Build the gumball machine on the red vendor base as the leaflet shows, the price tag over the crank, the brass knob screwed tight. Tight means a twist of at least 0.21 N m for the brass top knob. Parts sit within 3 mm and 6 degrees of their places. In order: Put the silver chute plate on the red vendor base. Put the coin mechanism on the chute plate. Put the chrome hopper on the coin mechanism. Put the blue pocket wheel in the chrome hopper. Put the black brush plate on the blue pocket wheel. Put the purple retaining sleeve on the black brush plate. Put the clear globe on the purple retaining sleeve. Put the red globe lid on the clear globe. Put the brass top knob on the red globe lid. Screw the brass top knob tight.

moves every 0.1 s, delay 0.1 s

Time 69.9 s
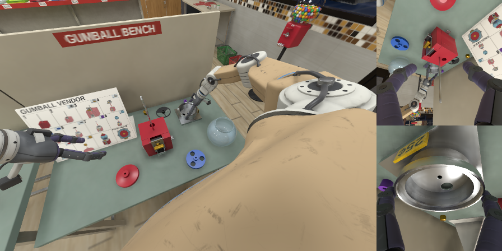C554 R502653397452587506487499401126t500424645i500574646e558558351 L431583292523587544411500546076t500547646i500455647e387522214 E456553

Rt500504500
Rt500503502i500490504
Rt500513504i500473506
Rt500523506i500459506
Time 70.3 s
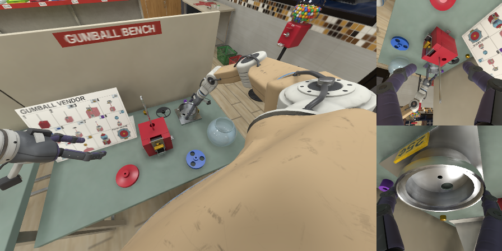C554 R502653397452587506487499401126t500427646i500574647e558558351 L431583292523587544411500546076t500547646i500455647e387522214 E456553

Rt500527506i500459505
R500496498t500528506i500461504
R500488498
R500480499t500526506
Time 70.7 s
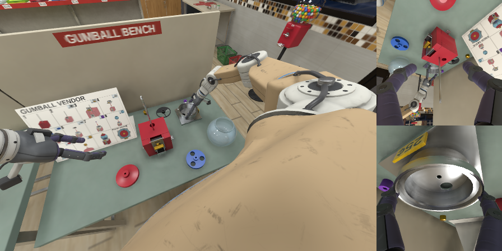C554 R502652397452588506487500401126t500428647i500570647e558557351 L431583292523587544411500546076t500547646i500455647e387522214 E456553

R500475499
R501476498
R500484498
hold
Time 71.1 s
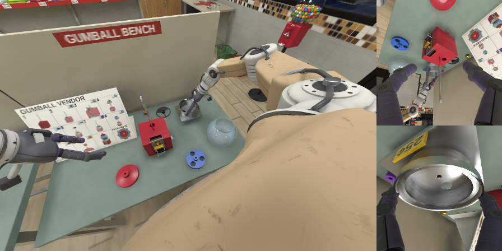C554 R502644397452588506486500401126t500427647i500570647e562552351 L431583291523587544411500546076t500547646i500455647e387522213 E456553

R500497498
hold
R500494497
R500483494
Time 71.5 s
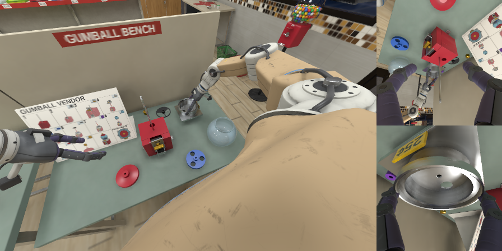C554 R502644397452588506487499401126t500427647i500570647e562552351 L431583291523587544411500546076t500547646i500455647e387522213 E456553

R500471490
R499459485
R499452481
R499447478e521476495
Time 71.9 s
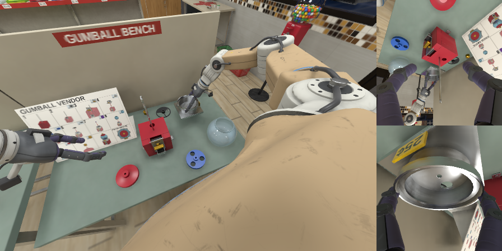C554 R502631392452587507486500401126t500427647i500570647e569546351 L431583291523587544411500546076t500547646i500455647e387522213 E456553

R499448477e517478495
R498449477
R498452478
R499461482
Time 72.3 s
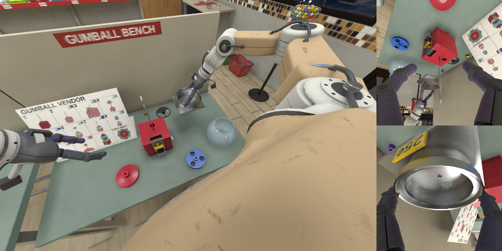C554 R501611384452587507486500401126t500427647i500570647e578538348 L431583291523587544411500546076t500547646i500455647e387522214 E456553

R499471487
R499483492
hold
hold
